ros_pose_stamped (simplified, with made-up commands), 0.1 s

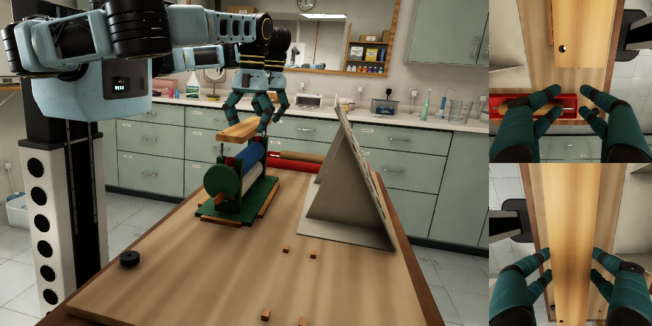R 456 0 203, 0 0 -100, 100 1 0, 51, tips 19 -32 130, 19 35 131, -19 35 131, -19 -33 131. L 467 204 200, 0 0 -100, -100 -1 0, 26, tips 18 21 131, 19 -21 131, -19 -21 131, -19 21 131. Base. Camera 666 -779 340, -25 93 -28, 96 28 6
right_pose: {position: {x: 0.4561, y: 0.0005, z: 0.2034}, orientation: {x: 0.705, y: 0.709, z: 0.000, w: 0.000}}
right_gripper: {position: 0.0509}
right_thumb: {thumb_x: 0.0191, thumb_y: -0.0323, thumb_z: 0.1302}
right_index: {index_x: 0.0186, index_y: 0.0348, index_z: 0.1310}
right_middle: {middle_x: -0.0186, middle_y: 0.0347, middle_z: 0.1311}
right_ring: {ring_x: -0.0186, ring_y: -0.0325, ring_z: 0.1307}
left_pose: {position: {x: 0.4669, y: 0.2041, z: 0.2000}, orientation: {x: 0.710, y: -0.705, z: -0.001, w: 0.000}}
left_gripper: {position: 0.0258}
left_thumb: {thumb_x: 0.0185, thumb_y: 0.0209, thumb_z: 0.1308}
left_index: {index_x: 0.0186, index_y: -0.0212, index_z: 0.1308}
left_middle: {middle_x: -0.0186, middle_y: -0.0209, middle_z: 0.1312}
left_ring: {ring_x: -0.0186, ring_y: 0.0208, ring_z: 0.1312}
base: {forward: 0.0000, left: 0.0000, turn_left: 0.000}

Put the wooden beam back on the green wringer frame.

right_pose: {position: {x: 0.4553, y: -0.0016, z: 0.1979}, orientation: {x: 0.702, y: 0.712, z: 0.000, w: 0.000}}
right_gripper: {position: 0.0362}
right_thumb: {thumb_x: 0.0189, thumb_y: -0.0030, thumb_z: 0.1200}
right_index: {index_x: 0.0186, index_y: -0.0122, index_z: 0.1100}
right_middle: {middle_x: -0.0186, middle_y: -0.0117, middle_z: 0.1103}
right_ring: {ring_x: -0.0186, ring_y: 0.0127, ring_z: 0.1099}
left_pose: {position: {x: 0.4668, y: 0.2039, z: 0.2001}, orientation: {x: 0.710, y: -0.705, z: -0.002, w: 0.000}}
left_thumb: {thumb_x: 0.0185, thumb_y: 0.0208, thumb_z: 0.1308}
left_index: {index_x: 0.0186, index_y: -0.0212, index_z: 0.1305}
left_middle: {middle_x: -0.0186, middle_y: -0.0204, middle_z: 0.1304}
left_ring: {ring_x: -0.0186, ring_y: 0.0205, ring_z: 0.1304}
